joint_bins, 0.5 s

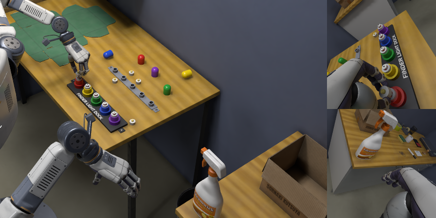R joints 81 52 -49 107 -115 99 -137, 565 -268 307, 0 0 -100, 100 0 0, 96, tips 15 -12 123, 21 106 124, 4 106 125, -13 107 122, -28 104 102. L joints 64 130 -92 128 123 -35 -56, 250 468 86, -1 1 -100, -87 50 1, 17, tips 14 -29 124, 23 -61 126, 6 -61 125, -10 -43 56, -22 -42 51. Torso joints 644. Base. Camera 747 -1085 1393, -5 73 -69, 99 12 5

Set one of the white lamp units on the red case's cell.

128 128 128 128 128 128 128 255 128 128 128 128 128 128 128 128 128 128 128 128 128 128 128 126 124 123 126 124 133 129 5 128 128 128 128 128 128 128 128 128 128 128 128 128 128 128 128 128 128 128
